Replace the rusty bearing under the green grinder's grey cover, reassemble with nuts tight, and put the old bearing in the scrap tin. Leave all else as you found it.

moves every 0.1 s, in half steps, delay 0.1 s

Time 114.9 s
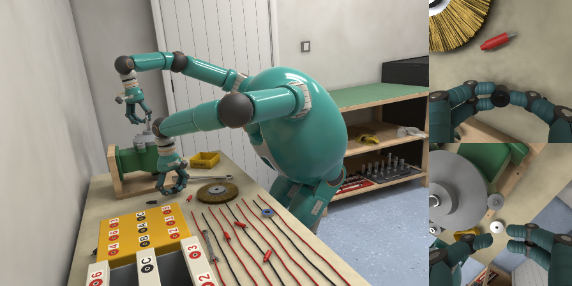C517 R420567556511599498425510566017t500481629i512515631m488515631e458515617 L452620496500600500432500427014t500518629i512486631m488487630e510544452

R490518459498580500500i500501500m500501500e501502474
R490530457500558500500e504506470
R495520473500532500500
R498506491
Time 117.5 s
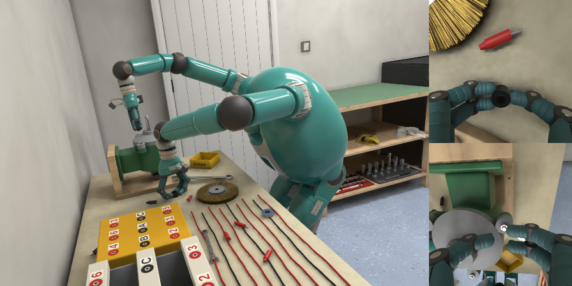C517 R418571547509599491471511595015t500483630i512515630m488516630e458516611 L452623497499600500432499427014t500518629i512486630m488487630e509546452

R501506504 Lt500496498i500505497m500505497
R501510506498502500500t500502499i500498500m500499500 Lt500499499i500502499m500502499
R499514504498504500500t500500499i500500501m500500501 Lt500501500i500499500m500499500
R500516500t500503498i500498499m500498499 Lt500502500i500498500m500498500
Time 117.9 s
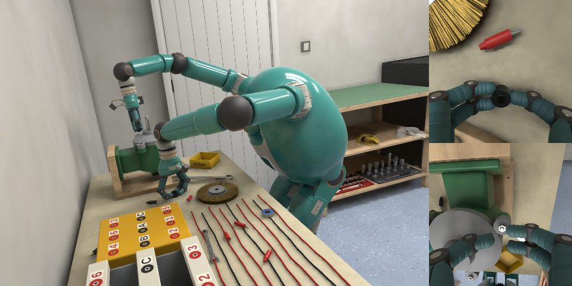C517 R418573548509599490472512595014t500484629i512515630m488515630e458516612 L452623497499600500432499427015t500519629i512486630m488487630e509546452

R500516500502502500500t500500501i500500501m500499500 Lt500503500i500496500m500496500
R500514500500504500500t500503501i500496500m500496500 Lt500504500i500495500m500495500
R500510500500502500500t500503501i500495500m500496500 Lt500509500i500488500m500488500
Rt500504500m500496500 L500500500t500507500
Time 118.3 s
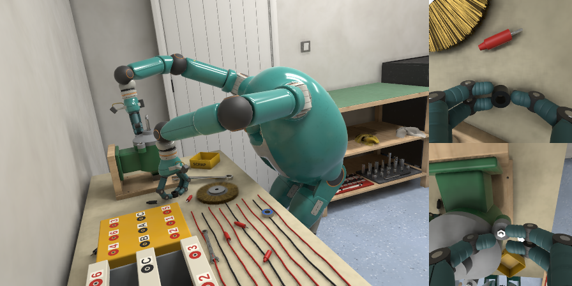C517 R418576547509599490474512596010t500486629i512513630m488513630e457517613 L452624497499600500432499427023t500522629i512482630m488483630e509546452

R502504500t500504500i500495500m500495500
Rt500504500i500501500 Lt500501500
Rt500504500i500501500m500496500
Rt500499500i500501500m500495500
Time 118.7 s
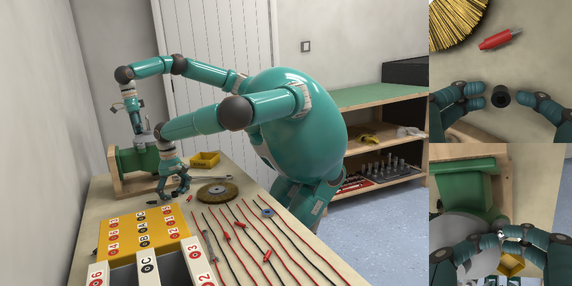C517 R418576548509599490474512596003t500489630i512511631m488508630e457517613 L452624497499600500432499427038t500528629i512473630m488474630e509546452

Rt500503497i500495498m500498498
Rt500507494i500491496m500495496
Rt500511492i500489494m500493494
Rm500494496
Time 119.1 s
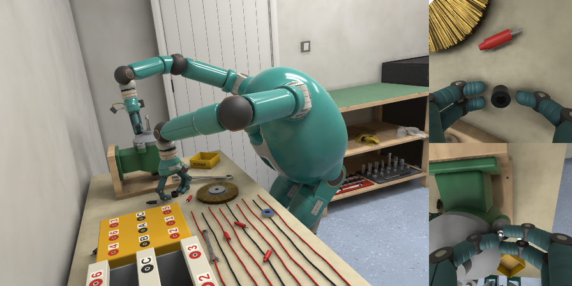C517 R418576548509599490474512596001t500490629i512511630m488504628e457517613 L452624497499600500432499427038t500528629i512473630m488473630e509546452

Rt500512492i500488494m500496498
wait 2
Ri500487494m500497499 L500496500
L500482500
L500466500
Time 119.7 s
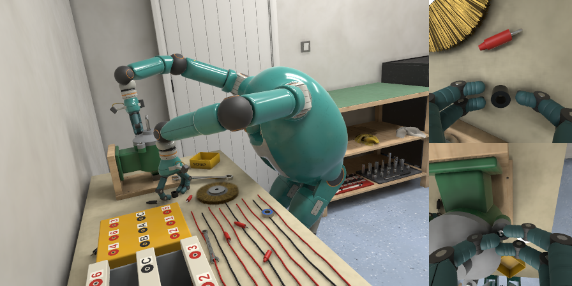C517 R418576547509599491474511596000t500490629i512512630m488501626e457517613 L452623497499600500432499427038t500528629i512473630m488473630e509546452

L500458500
R500504500500492500500 L500450498
R500504502495452503500 L511428484
R499504504491408506500e492514509 L523404468e541450480
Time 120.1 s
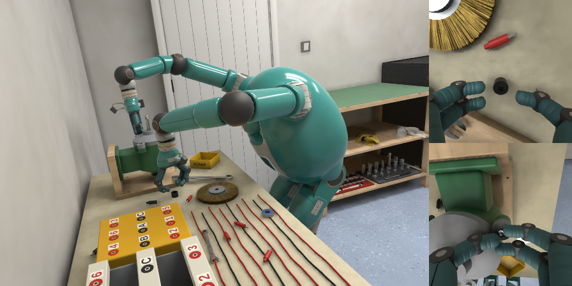C517 R418576548509599491468511594000t500491629i512512631m488500626e456518613 L452613496499600500432499427038t500528629i512473630m488473630e512540450

R497506505490388508500 L534394454e554444474
R497506505490382510500 L540396445
R495506503490382510500 L541400441
R493506503490382508500e494518501 L541402441
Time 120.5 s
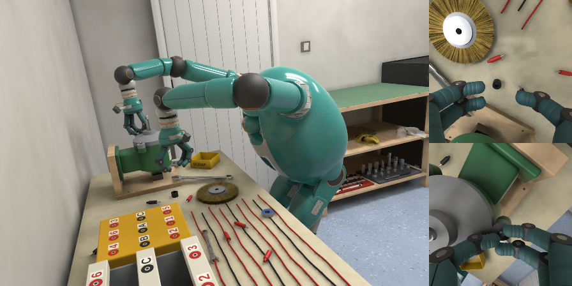C517 R418576549509599491409512539000t500491629i512512631m488500626e455522615 L460590486499600500432499427038t500528629i512473630m488473630e525530444

R494506501488384508500 L543400441
R494506499488384508500 L540408445
R492504498490382510500e495516495 L523444466
R493504496490382510500e496514491 L506482489
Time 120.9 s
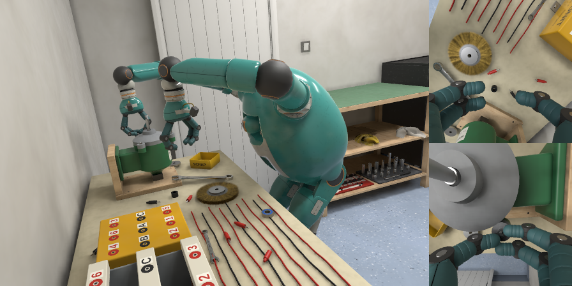C517 R417576549510599490410504456000t500491629i512512631m488500626e453525615 L469569474499600501432500427038t500528629i512473630m488473630e536525441

R493504494490382510500t500512493i500486493e496516491
R495504493488382508500e498514491
R496504491488382510500 L498500500
R498504491490384510500
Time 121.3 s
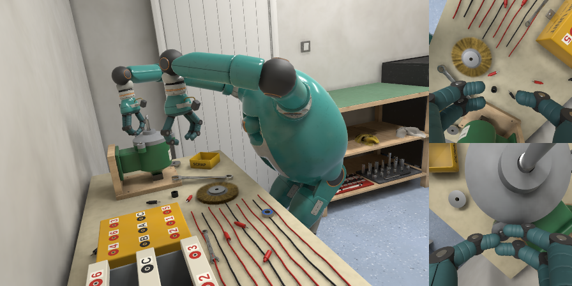C517 R416576548510599491476493403000t500491629i512512632m488500627e453528613 L469569474499600500432500427038t500528629i512473630m488473630e536525442

R500504490490382510500i500485491
R500504490490382510500e498512491
R502506490488382510500e497508493
R504506491488382510500e498506498
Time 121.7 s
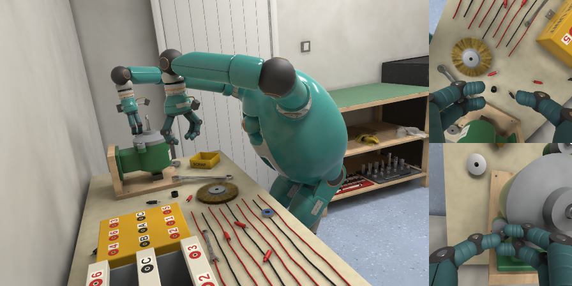C517 R415576547509599491550488414000t500491629i512512632m488500627e452530612 L469568474499600500432500427038t500528629i512473630m488473630e536525442

R506504491490382510500
R507504493490382510500
R509504494490382510500
R509504496490382510500e499508504
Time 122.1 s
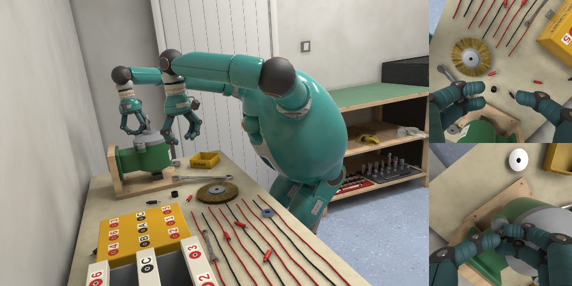C517 R416576546509599491599490495000t500491629i512512632m488500627e451532612 L469569474499600500432500427038t500528629i512473630m488473630e536525442

R509506498488382508500e499502504
R508506500490390508500t500508495i500488493m500498499
R506506499493432505500t500503498i500496498m500499499
R504506499498474502500t500499500i500501500m500501500
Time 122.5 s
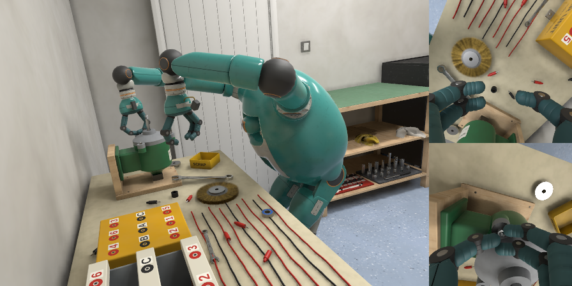C517 R417575546509599491573500568000t500491629i512512632m488500627e451533613 L469569474499600500432500427038t500528629i512473630m488473630e536525442

Rt500498500i500502501m500502500
Rt500496500i500504501m500504500
Rt500495500i500506501m500505500
Rt500495500i500507500m500510502
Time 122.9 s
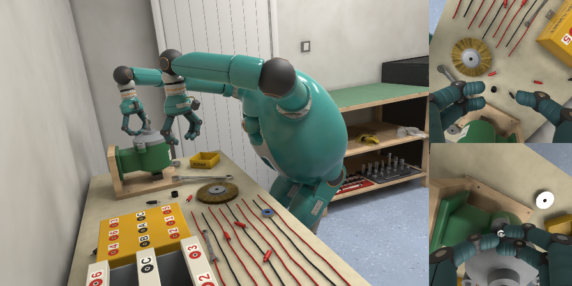C517 R418576546509599491570500571002t500488629i512512631m488502627e451533613 L469569474499600500432500427038t500528629i512473630m488473630e536525442

Rt500497500m500510503
Ri500506501m500508503
Ri500504501m500505502
Rm500504502
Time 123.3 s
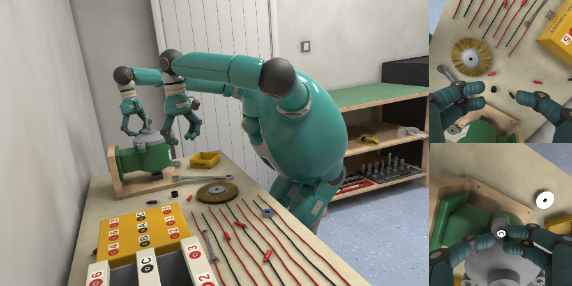C517 R418576546509599491570500572013t500485629i512518630m488511629e451533613 L469569474499600500432500427038t500528629i512473630m488473630e536525442

Rm500504502
Ri500500501m500504503
Ri500498500m500505503
Ri500497500
Rm500505503
hold
Ri500498500m500505504
hold
Rm500505504
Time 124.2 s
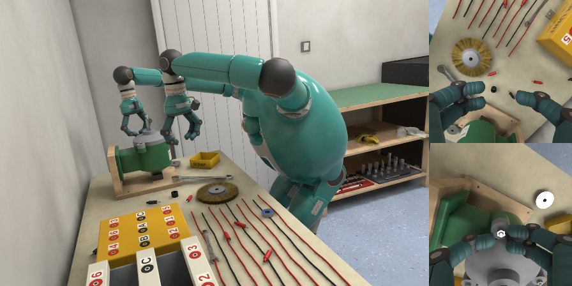C517 R418576546509599491570500571014t500484629i512516631m488514630e451533613 L469569474499600500432500427038t500528629i512473630m488473630e536525442

hold
R500502498500508500500i500499500m500505504
R498502498505546497500i500499500
R496500497510590492500
R497500495512612490500i500499500e504492491
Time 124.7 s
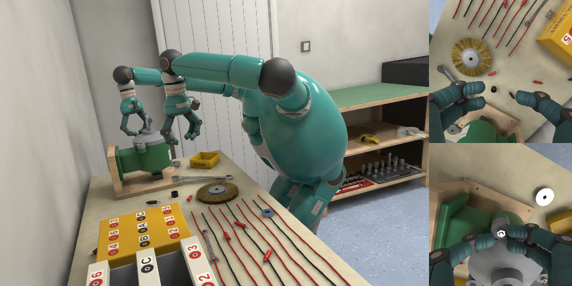C517 R417575547509599491579498561014t500484629i512515631m488516631e451533613 L469569474499600500432500427038t500528629i512473630m488473630e536525442

R495502493512616492500
R495504495512616492500m500502502e505490497
R494506499512616490500m500502502
R494506501512616490500m500502502
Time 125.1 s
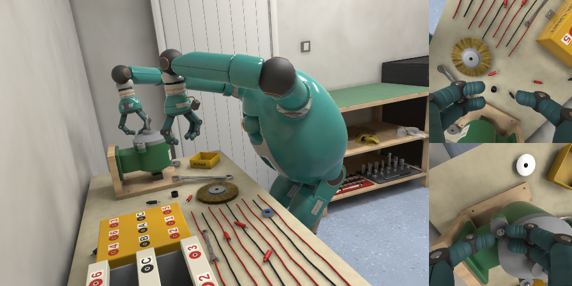C517 R416575546510599491598489481014t500484629i512515631m488516631e452531612 L469569474499600500432500427038t500528629i512473630m488473630e536525442

R496504501512616492500m500501501e505490505
R497502504512618492500
R499500506512616492500m500499499
R499500506512614492500m500498498e505486507
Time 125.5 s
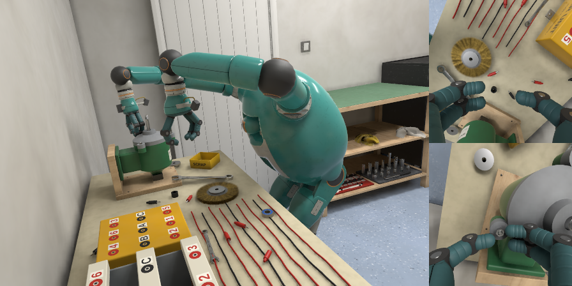C517 R416576547510599491547488413014t500484629i512514630m488517633e452530612 L469569474500600500432500427038t500528629i512473630m488473630e535525442

R499500506510616490500
R501498506510616490500m500498499
R503502507510616490500e503484507 L500502500
R505500505512614492500
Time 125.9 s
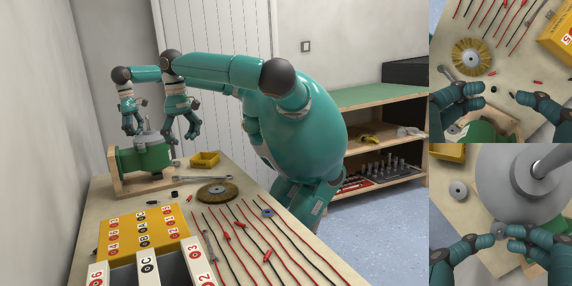C517 R416576548510599491454497411013t500484629i512514630m488515631e453526613 L469569474499600500432500427038t500528629i512473630m488473630e536525442

R505498503512614492500
R506500501510616490500
R506500501510616490500e505484503
R506500501512616492500
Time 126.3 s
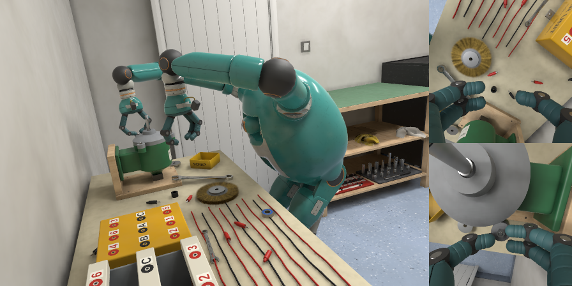C517 R417576549510599491403507477013t500484629i512514630m488515631e454523614 L469569474499600500432500427038t500528629i512473630m488473630e536525442

R504498499512616492500e508482500
R505500497510616492500
R505502495510616492500e509480496
R503504496510614490500
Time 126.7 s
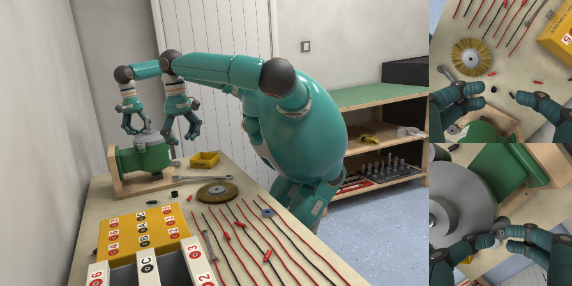C517 R418576548509599491421512559013t500485629i512514630m488514631e456519614 L469569474499600500432500427038t500528629i512473630m488473630e536525442

R503504495510606492500t500503501i500496500m500495500
R501504496507568495500t500504501i500495500
Rt500504501i500495500m500495500
Rt500504500i500495500m500494499
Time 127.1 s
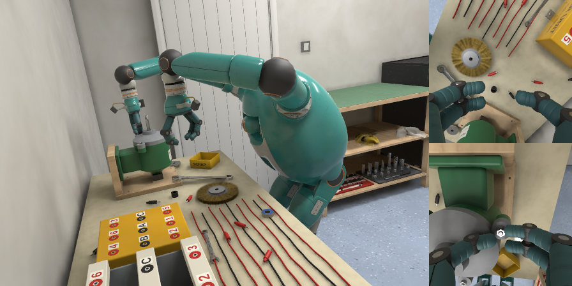C517 R418576548509599491471511595006t500488629i512512631m488511631e457518613 L469569474499600500432500427038t500528629i512473630m488473630e536525442

R500504500500500500500t500504500i500500499m500495500
Rt500504500m500495500
Rt500501498i500497498m500499499
Rt500505496i500492497m500497497
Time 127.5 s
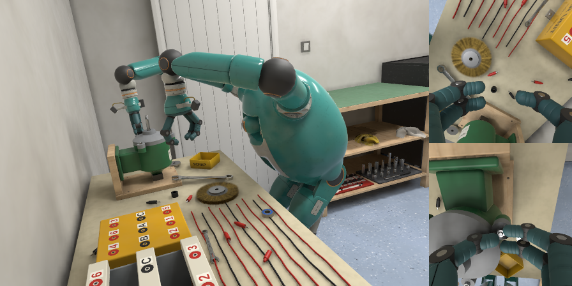C517 R418576548508599491471511595002t500490630i512512631m488506631e457518613 L469569474499600500432500427038t500528629i512473630m488473630e536525442

Rt500509493i500488495m500494495
Rt500511492i500488494m500493495
R500504500500492500500t500512492i500487494m500494497
R500504502497454504500e498502498
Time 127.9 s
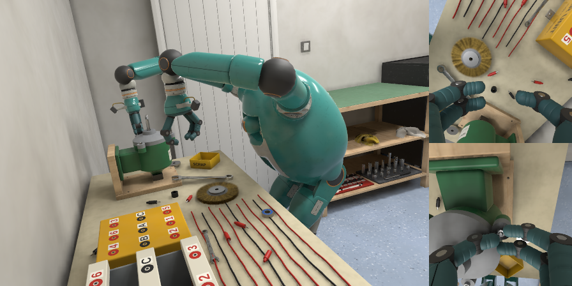C517 R418576548508599491471511595000t500490629i512512631m488501627e456518613 L469569474499600500432500427038t500528629i512473630m488473630e536525442

R499504504493412507500
R497504505490392508500t500512492i500486493m500497498
R495506505490388508500e491518506
R495506503490388508500
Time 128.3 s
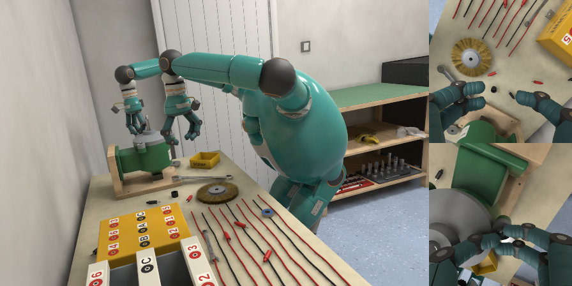C517 R418576548509599491420512559000t500491629i512512631m488500627e455520615 L469569474499600500432500427038t500528629i512473630m488473630e536525442

R494506501490388508500
R494506501490388508500e492518498
R494504499490388508500
R493504496490390508500
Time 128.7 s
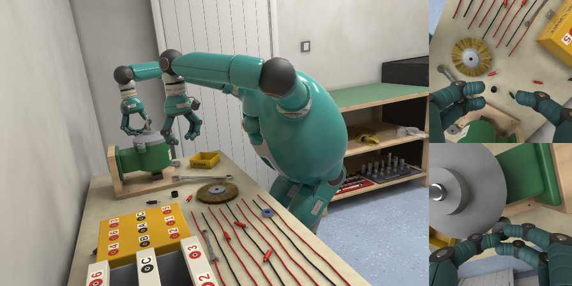C517 R417576549509599491402507481000t500491629i512512631m488500627e454524615 L469569474499600500432500427038t500528629i512473630m488473630e536525442

R493504496490390508500e495514493
R493504494490388508500e499512494
R495504493490388508500e496514489
R496504491490388508500
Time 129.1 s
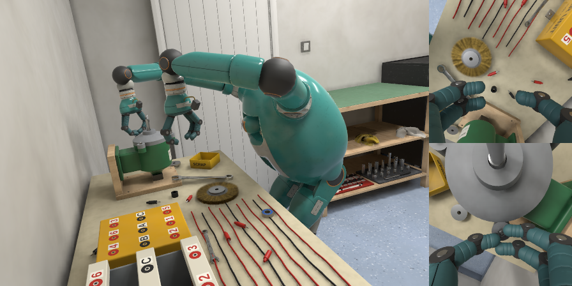C517 R416576549509599491437499422000t500491629i512512632m488500627e453526614 L469568474499600500432500427038t500528629i512473630m488473630e536525442

R498504491490388508500
R498504489490388510500i500485491m500496498e497512493
R500504490490388508500e501508494
R502504490490388508500e499508494
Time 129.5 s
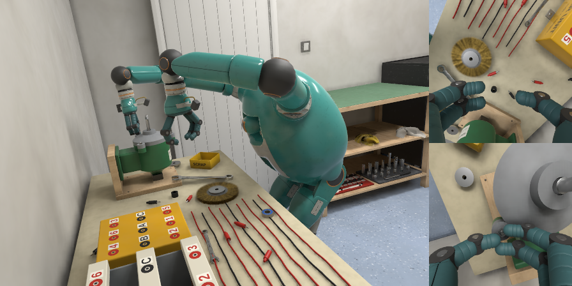C517 R415576548509599492524490404000t500491629i512512632m488500627e452529612 L469568474499600500432500427038t500528629i512473630m488473630e536525442

R504504491490388508500e498512498
R506504491490388508500e498510498
R506504493490388508500e497510495
R507504493490388508500e498512502
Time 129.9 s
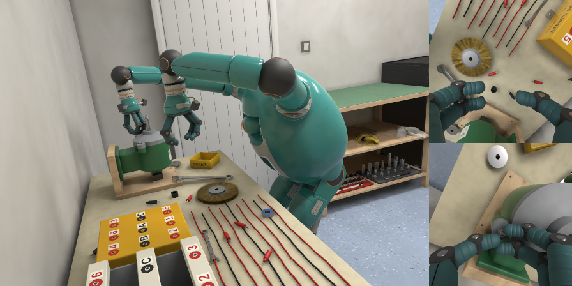C517 R416576547509599492582488444000t500491629i512512632m488500627e452530611 L469569474500600500432500427038t500528629i512473630m488473630e536525442

R509504496490388508500e497510504
R509504496490388508500e497508504
R509504498490388508500e497510505
R508504500488388508500e494512507
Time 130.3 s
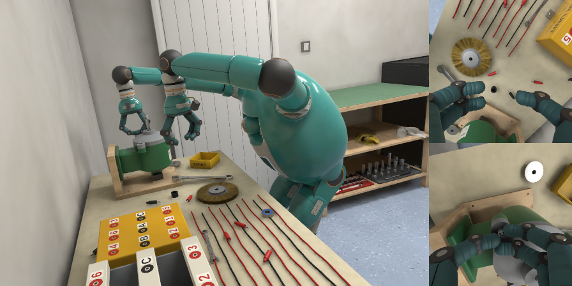C517 R417575546508599492595495532000t500491629i512512632m488499627e452532612 L469568474499600500432500427038t500528629i512473630m488473630e536525442

R508504502490394508500t500509495i500488494m500498499e494510507
R506504501495432505500t500503498i500496498m500499499
Rt500499500i500501500m500501500
R502504498498494500500t500498500i500502500m500502500
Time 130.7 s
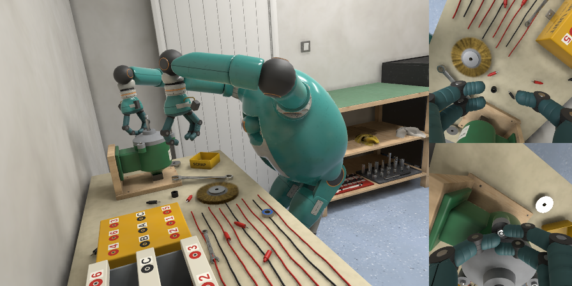C517 R418575546508599492562501579000t500491630i512512632m488500627e451533613 L469569474500600500432500427038t500528629i512473630m488473630e536525442

Rt500496500i500504501m500504500
Rt500495500i500505501m500505500
Ri500506500m500511502
Rt500497500m500511503
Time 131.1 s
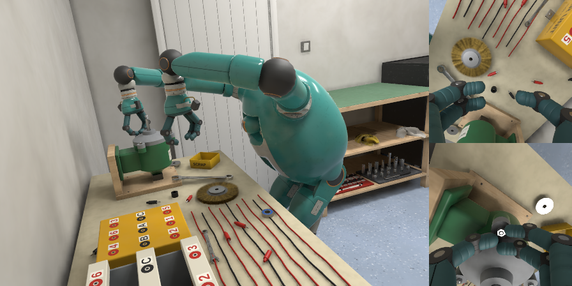C517 R418576546508599491560502580004t500487629i512514631m488503627e451533613 L469569474499600500432500427038t500528629i512473630m488473630e536525442

Ri500505499
hold
Rm500503501
Ri500497500
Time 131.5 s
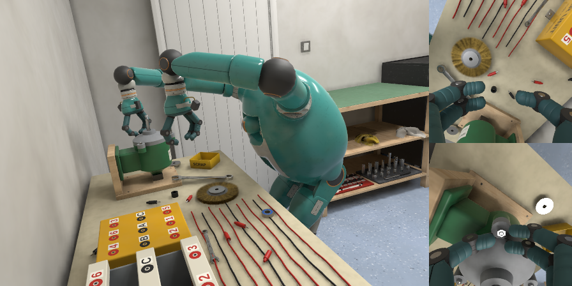C517 R418576546509599491559502580015t500484629i512520630m488513630e451533613 L469569474499600500432500427038t500528629i512473630m488473630e536525442

Ri500495500
Rm500502501
Rm500502501
R500502500502508498500
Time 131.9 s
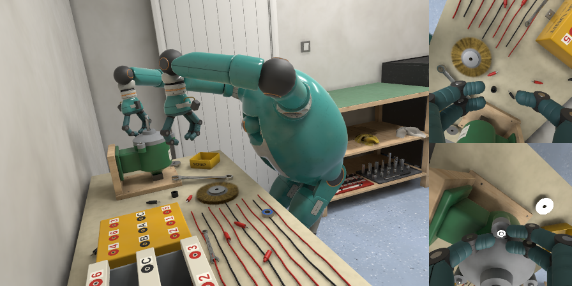C517 R418576546509599491560502580013t500484629i512515630m488514630e451533613 L469569474499600500432500427038t500528629i512473630m488473630e536525442

R498500498505548497500m500502501
R496498497507590493500m500502502
R495498497510610492500e504488493 Le500500500
R495500497512616492500
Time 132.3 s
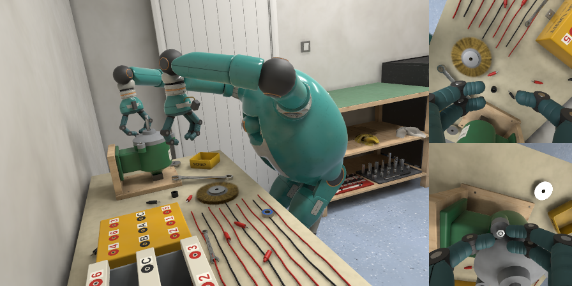C517 R417575546509599492593495537014t500484630i512515630m488515630e451532612 L469569474499600500432500427038t500528629i512473630m488473630e536525442

R495500497512616492500
R494502499510616492500e501492494
R494504501510616492500
R495502503510616492500m500501501e504488503
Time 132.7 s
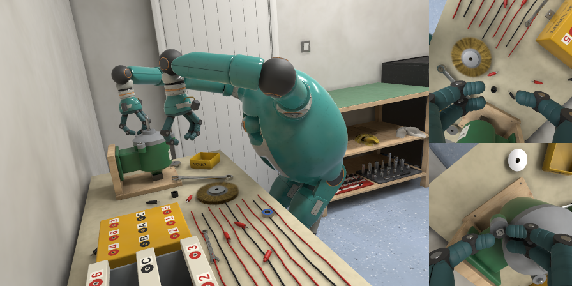C517 R416575546509599492587489452014t500484630i512515630m488515631e452531611 L469569474499600500432500427038t500528629i512473630m488473630e536525442

R497502505510616490500
R497500505510614492500
R497500505512614492500m500499499e505486503
R499500506512616492500
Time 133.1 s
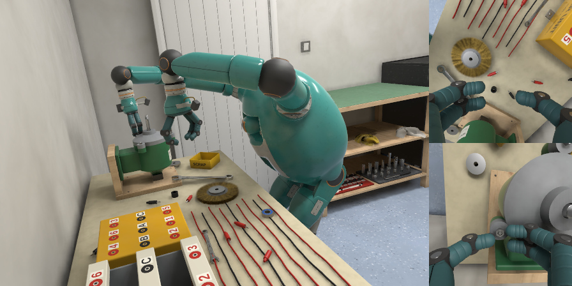C517 R415576547509599492520490402014t500484630i512515630m488516632e453528612 L469569474499600500432500427038t500528629i512473630m488473630e536525442

R501498506510616492500
R503500507510616492500
R503500505510616492500e505484507
R505500503510616492500
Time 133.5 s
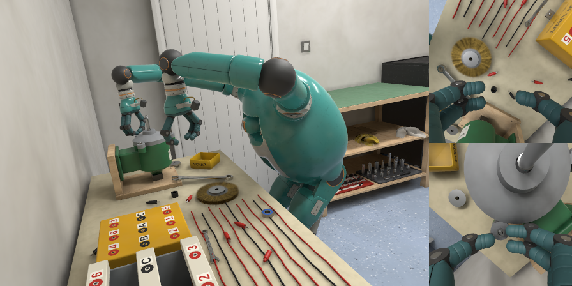C517 R416576548509599492447498415013t500484630i512515630m488515631e453527613 L469569474499600500432500427038t500528629i512473630m488473630e536525442

R505500503510614492500
R505502503510616492500e505484505
R506498501510616492500
R506498499510614492500
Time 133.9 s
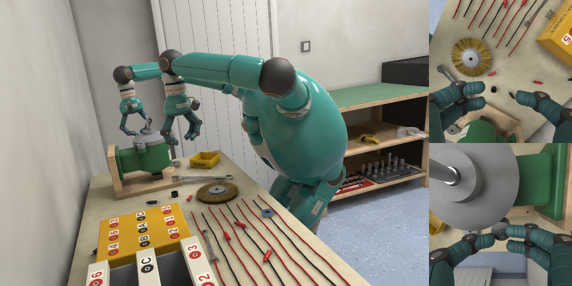C517 R417575549508599492400508496013t500484630i512515630m488515631e454522614 L469569474499600500432500427038t500528629i512473630m488473630e536525442

R505502497510616492500e507486497
R505502497510616492500
R505502495510614492500e510480492
R503502496509606494500t500504500i500496500m500496500
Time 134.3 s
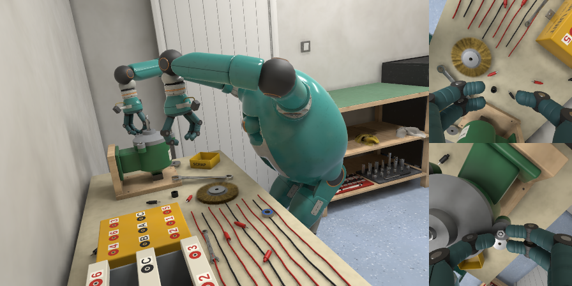C517 R418576548508599492426512566013t500485629i512515630m488515631e455520614 L469569474500600500432500427038t500528629i512473630m488473630e536525442

R501504496505568495500m500495500
R500504498502526498500t500504501i500495501m500495500
Rt500503501i500498501m500495500
Rt500503500i500501500m500495500
